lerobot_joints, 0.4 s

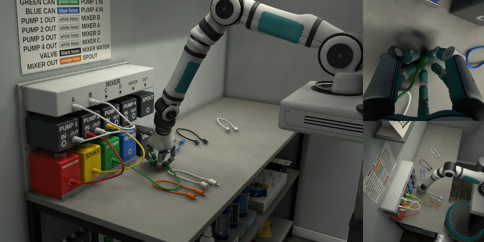R joints -3 66 88 122 -18 6, 681 -34 20, 28 -25 -93, -63 -78 2, 33, tips 0 -25 147, 23 -7 146, 14 20 147, -14 20 147, -21 -7 145. Torso joints 878. Base. Camera -118 1256 641, 46 -84 -29, -87 -49 3
{"j1.pos": -2.9, "j2.pos": 66.3, "j3.pos": 87.8, "j4.pos": 122.4, "j5.pos": -18.2, "j6.pos": 5.7, "grip.pos": 21, "thumb_x.pos": 0.0, "thumb_y.pos": -24.5, "thumb_z.pos": 146.7, "index_x.pos": 23.3, "index_y.pos": -7.5, "index_z.pos": 146.4, "middle_x.pos": 14.2, "middle_y.pos": 19.5, "middle_z.pos": 146.5, "ring_x.pos": -14.3, "ring_y.pos": 19.6, "ring_z.pos": 146.7, "little_x.pos": -21.5, "little_y.pos": -6.8, "little_z.pos": 145.5, "t1.pos": 878.3, "forward.pos": 0.0, "left.pos": 0.0, "turn_left.pos": 0.0}

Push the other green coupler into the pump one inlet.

{"j1.pos": -2.9, "j2.pos": 68.0, "j3.pos": 86.4, "j4.pos": 121.9, "j5.pos": -18.0, "j6.pos": 6.2, "grip.pos": 15, "thumb_x.pos": 0.0, "thumb_y.pos": -19.5, "thumb_z.pos": 146.7, "index_x.pos": 23.7, "index_y.pos": -7.2, "index_z.pos": 146.9, "middle_x.pos": 11.2, "middle_y.pos": 15.5, "middle_z.pos": 146.5, "ring_x.pos": -12.2, "ring_y.pos": 16.2, "ring_z.pos": 146.6, "little_x.pos": -23.7, "little_y.pos": -7.4, "little_z.pos": 146.7, "t1.pos": 878.0, "forward.pos": 0.1, "left.pos": -0.1, "turn_left.pos": 0.0}
